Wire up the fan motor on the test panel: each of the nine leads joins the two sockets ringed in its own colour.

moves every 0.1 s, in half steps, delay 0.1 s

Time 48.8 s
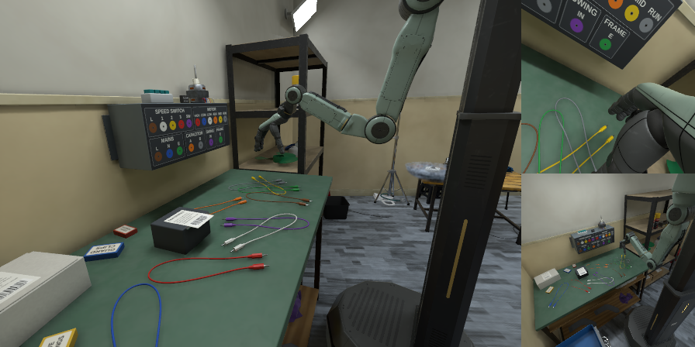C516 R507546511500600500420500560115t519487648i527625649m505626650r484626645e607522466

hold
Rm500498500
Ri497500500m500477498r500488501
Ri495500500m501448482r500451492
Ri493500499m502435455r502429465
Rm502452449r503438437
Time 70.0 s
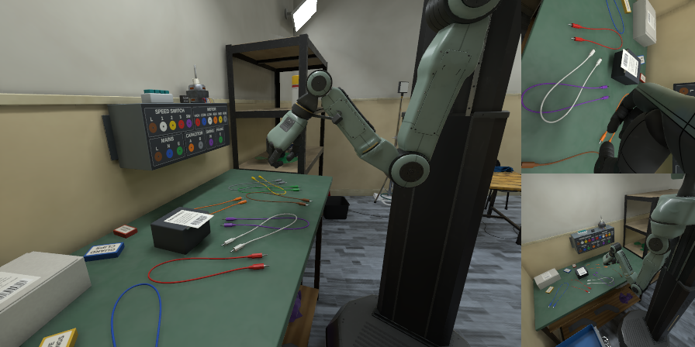C516 R517544439497581558420533450007t522538629i524575631m508553590r486548580e601544411

R513494545537458485500
R513494545537458485500
R513494545535458484500
R516492545533460483500
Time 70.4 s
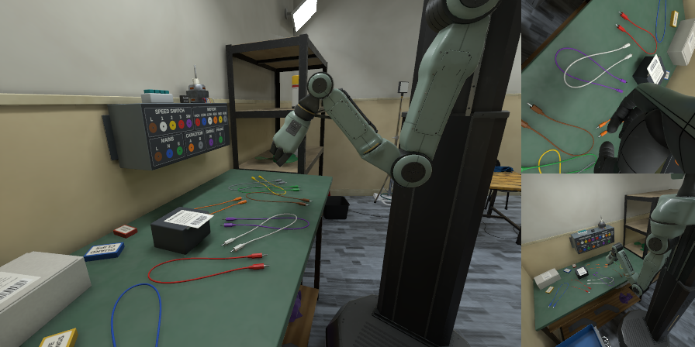C516 R519542450483564575443556440007t522538629i524575631m508553590r486548580e603544411

R516490545533460480500
R516490545533460480500
R514490541532460481500
R515490537529462482500
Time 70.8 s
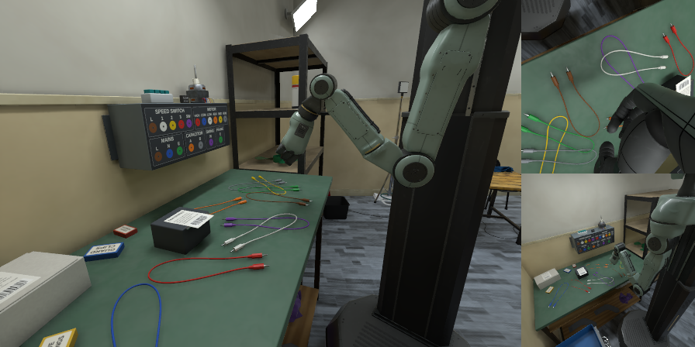C516 R522539461466548581471577443007t522538629i524575631m508553590r486548580e605544412

R514492531523470483500
R512496524518478486500
R506498512512488491500
hold
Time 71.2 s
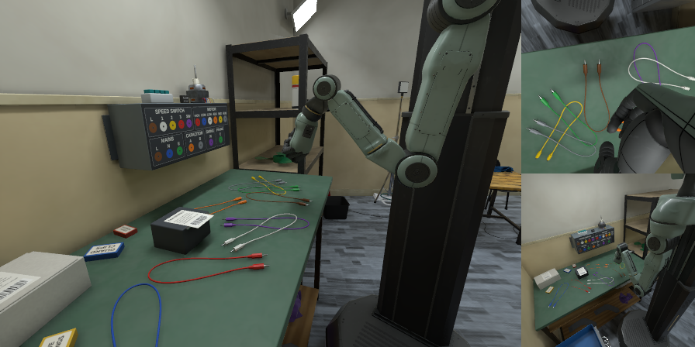C516 R524538467454539580492587452007t522538629i524575631m508553590r486548580e607545412

R498498499500500500500
hold
R500500500
R499502502499502502500t500498500i500502500
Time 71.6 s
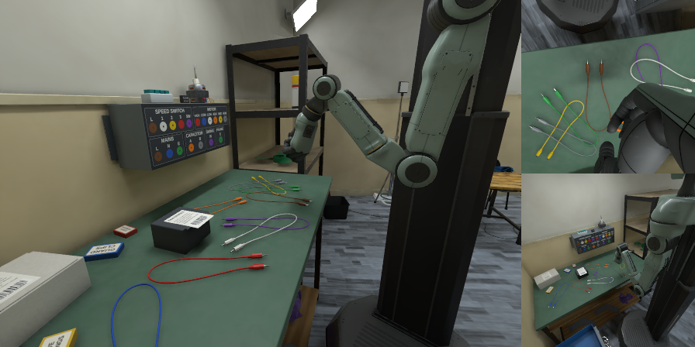C516 R524537467454539580492588453007t522538629i524575631m508553590r486548580e607545412

R491504506497512508500t500497500i500503500
R483508509493524515500
R475512513490534520500
R469514514486540525500
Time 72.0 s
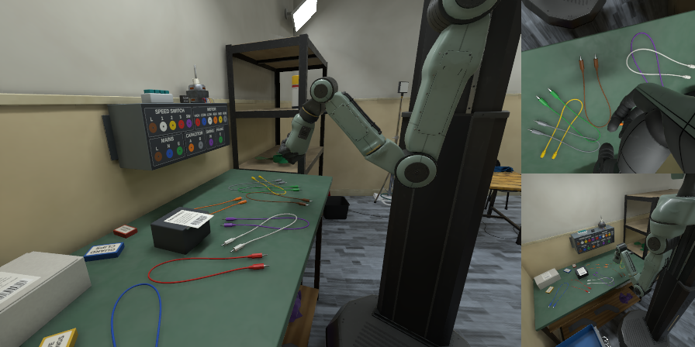C516 R522539469461539584480585451011t522535629i524578631m508553590r486548580e607545412

R469516514487542528500
R470518513485544529500
R470520513484544531500
R470520513484542531500
